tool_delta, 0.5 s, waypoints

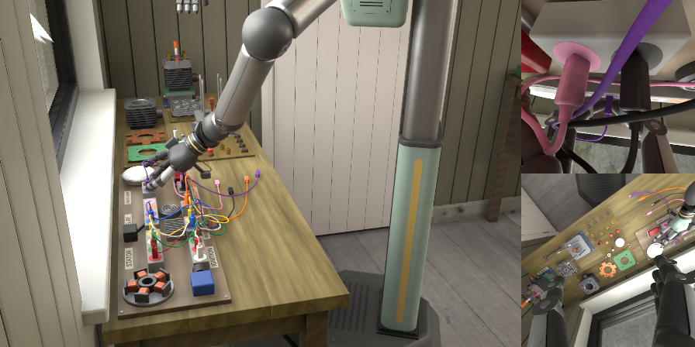R -186 231 1642, 0 100 0, -24 0 -97, 126, tips 0 -75 145, 23 74 147, 0 74 147, -23 74 147. L -289 630 1288, -76 65 -5, 9 4 -99, 5, tips 0 13 144, 23 -104 128, 0 -10 145, -23 -79 145. Base. Camera 686, 0 43 90, 100 1 0

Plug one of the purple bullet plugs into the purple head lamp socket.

R497502501500500500500 L498501498500501501495t500489496i500501501m500517493r500500500 B500500500
